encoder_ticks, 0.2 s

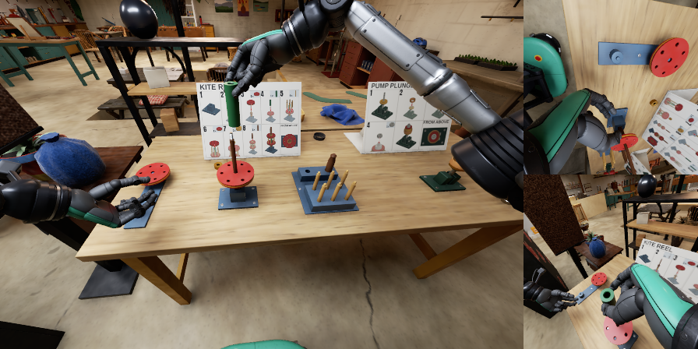R joints 100 32 -64 80 111 -66 32, 561 19 1132, -38 60 -70, 86 52 -2, 11, tips 14 28 124, 15 63 125, 6 45 63, -10 43 56, -22 42 51. L joints 34 101 -37 130 -72 30 -25, 479 239 932, 67 -73 -13, 9 -10 99, 32, tips 15 -24 124, 24 -70 126, 6 -71 125, -10 -40 66, -22 -39 59. Torso joints 196. Base. Head -5 32. Camera 170 -7 1248, 73 -7 -68, -9 -100 2
3190,2417,1322,2954,3308,1292,2408,11,14,28,124,15,63,125,6,45,63,-10,43,56,-22,42,51,2435,3203,1631,3526,1232,2392,1760,32,15,-24,124,24,-70,126,6,-71,125,-10,-40,66,-22,-39,59,196,0,0,2048,1991,2413

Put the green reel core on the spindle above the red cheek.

3179,2408,1316,2963,3292,1313,2418,0,17,45,119,18,47,120,6,45,63,-11,42,56,-22,42,51,2435,3203,1632,3526,1232,2392,1761,32,16,-24,124,24,-70,126,6,-70,125,-10,-40,65,-22,-39,59,196,0,0,2048,1993,2412
